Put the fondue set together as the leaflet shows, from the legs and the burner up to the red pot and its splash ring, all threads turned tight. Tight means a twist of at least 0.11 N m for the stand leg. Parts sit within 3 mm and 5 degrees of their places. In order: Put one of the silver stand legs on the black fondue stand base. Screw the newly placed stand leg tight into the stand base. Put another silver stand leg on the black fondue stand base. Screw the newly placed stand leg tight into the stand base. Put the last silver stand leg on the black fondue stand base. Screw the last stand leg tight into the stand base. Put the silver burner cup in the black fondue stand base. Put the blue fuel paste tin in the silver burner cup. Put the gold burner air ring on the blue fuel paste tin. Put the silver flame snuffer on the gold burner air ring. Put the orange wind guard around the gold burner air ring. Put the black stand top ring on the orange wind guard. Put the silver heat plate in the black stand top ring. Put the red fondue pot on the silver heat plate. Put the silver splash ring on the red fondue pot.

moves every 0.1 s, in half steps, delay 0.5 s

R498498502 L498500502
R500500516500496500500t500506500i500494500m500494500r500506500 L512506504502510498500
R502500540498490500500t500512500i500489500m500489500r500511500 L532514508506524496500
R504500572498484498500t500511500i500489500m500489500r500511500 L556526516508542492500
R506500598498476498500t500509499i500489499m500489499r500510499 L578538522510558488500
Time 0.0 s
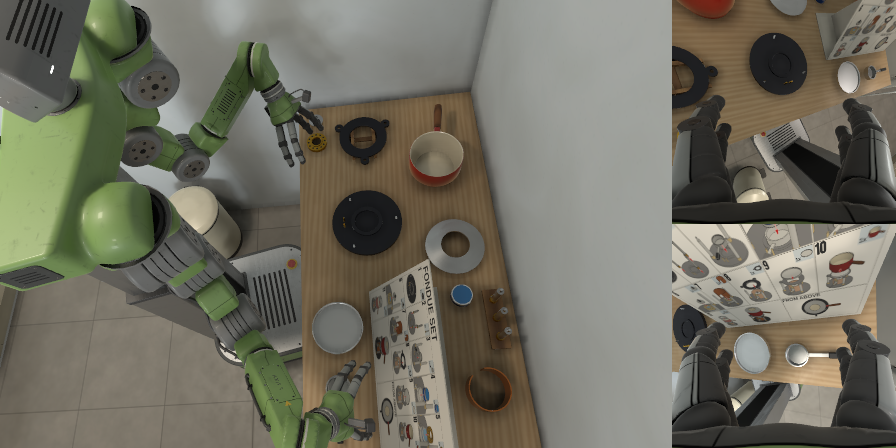C567 R483770255537588530497533406126t518426647i518574647m482574647r482426647e419743295 L452756415537582456474464410126t518574647i518426647m482426647r482574647e375742402

R510502614496470498500t500506500i500489500m500489500r500511500 L590542526510566484500
R510504620496466498500t500505500i500489500m500489500r500511500 L594542526510568482500
R508504622498462498500t500505500i500488500m500488500r500512500 L592540524508568480500
R508504622496456500500t500507500i500489500m500489500r500511500 L588540522506570480500
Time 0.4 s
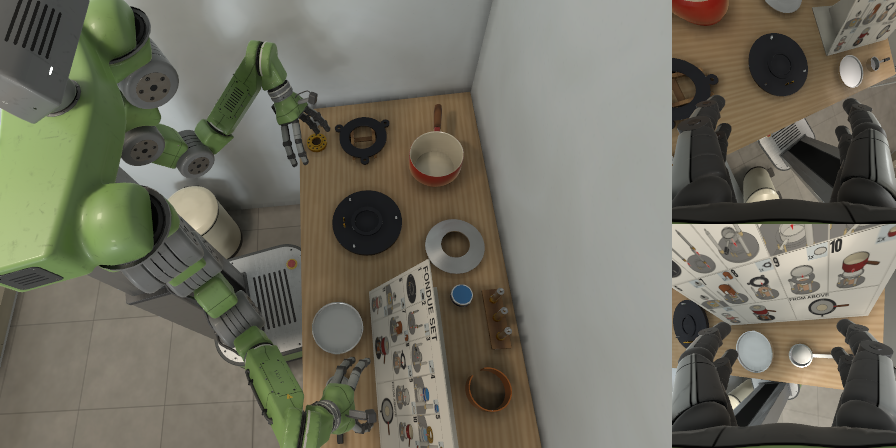C567 R483770261536588531501533405114t518435647i518565647m482565647r482435647e418743297 L456759416533583455463467413126t518574647i518426647m482426647r482574647e379742404

R508506620494446500500t500508500i500489500m500489500r500511500 L586538522504570482500
R508508622492438500500t500509500i500488500m500488500r500512500 L584534520504570484500
R508510618490430502500t500509500i500488500m500488500r500512500 L578530518506572484500
R508508608486422500500t500509500i500488500m500488500r500512500 L572528516506572484500
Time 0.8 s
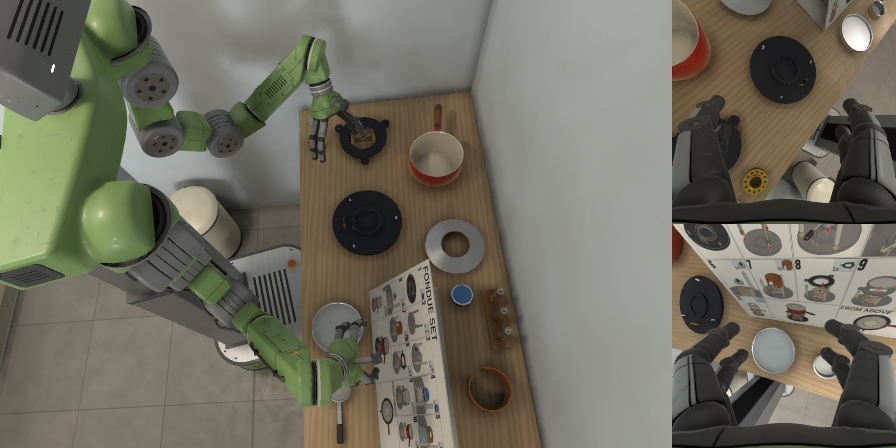C567 R485770286529589535523529407093t518443647i518552647m482552647r482448647e413746307 L476768421517583447422478441126t518574647i518426647m482426647r482574647e398739416

R506510594484418498500t500508500i500489500m500489500r500511500e532462506 L564524514508574486500e562460512
R502510580484418496500t500511500i500495500m500495500r500505500e530454510 L554516510510574486500
R500508566486418494500t500512500i500496500m500496500r500504500 L542506506514576484500
R502510554486418492500t500505500 L528496502518576480500
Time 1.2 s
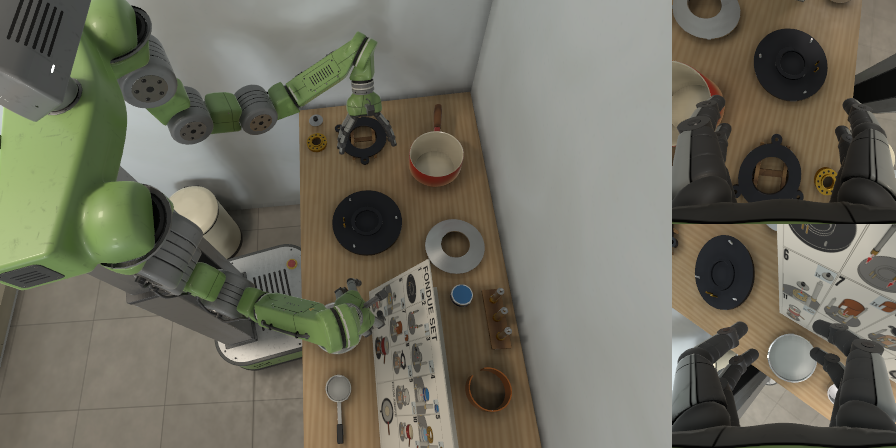C567 R487772312513592538559524423069t518454647i518538647m482538647r482462647e411745310 L494776425497583445401489489126t518574647i518426647m482426647r482574647e423731427

R502512544490416490500t500508498i500485496m500485496r500516496 L508490498518576482500
R502510538492416490500t500503500i500499500m500499500r500501500 L494476498514578484500
R504510534494416490500t500506499i500494498m500494498r500506498 L484470496508580490500
R504510530496416490500t500501501i500506502m500506502r500493502 L478466496504582496500
